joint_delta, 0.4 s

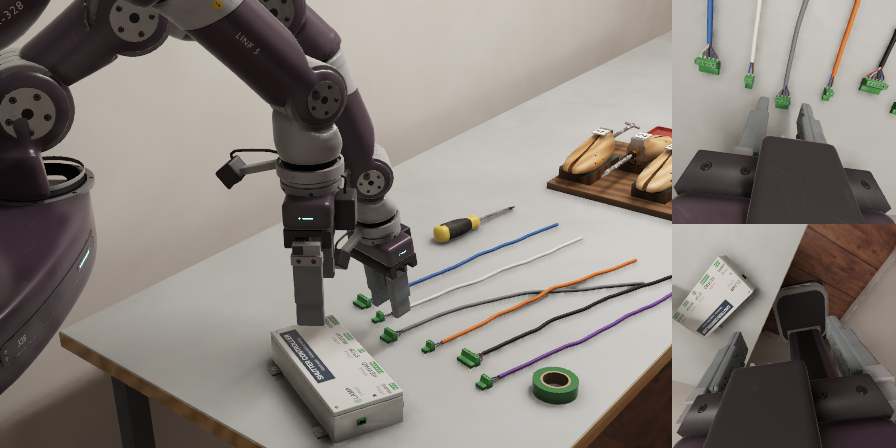R joints -37 30 19 87 0 44 37, 408 74 268, 0 0 -100, 0 -100 0, 94. L joints 26 55 27 76 -16 12 32, 472 403 64, 13 12 -98, 68 -73 -1, 35. Torso joints 824. Camera 534 -815 769, -10 90 -43, 99 10 -4

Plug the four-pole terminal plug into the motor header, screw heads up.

L498527507469482490533500
